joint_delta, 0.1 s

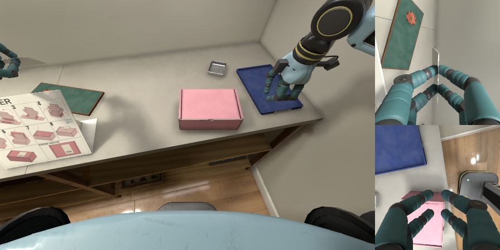R joints 112 66 -102 114 98 -91 -134, 446 -267 195, 9 0 -100, -100 -3 -9, 12, tips 19 -14 131, 19 14 131, -19 14 131, -19 -14 131. L joints 77 111 -64 129 -114 52 45, 474 475 293, 81 21 -55, 53 14 84, 0, tips 19 7 130, 19 -5 130, -19 -5 130, -19 7 130. Torso joints 700. Base. Head 0 58. Camera 122 1 536, 53 0 -85, 0 -100 0

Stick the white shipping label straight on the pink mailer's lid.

R500500500500500500500499t500500500i500500500m500500500r500501499 L500497501502497503504500t500491496i500512494m500511495r500485493 B500500500
